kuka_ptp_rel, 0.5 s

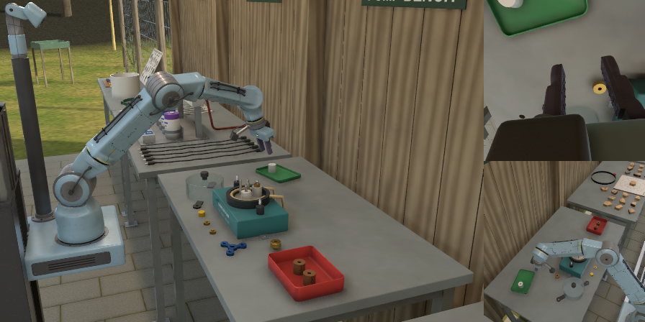R joints 12 42 31 72 -41 65 -11, 712 62 136, 28 6 -96, 23 -97 0, 36. Torso joints 395. Base. Camera 103 -1548 671, 30 90 -32, 95 -32 -1

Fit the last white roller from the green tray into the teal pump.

PTP_REL {A1 -13.85, A2 13.68, A3 -4.81, A4 -20.66, A5 -4.03, A6 7.12, A7 1.75}
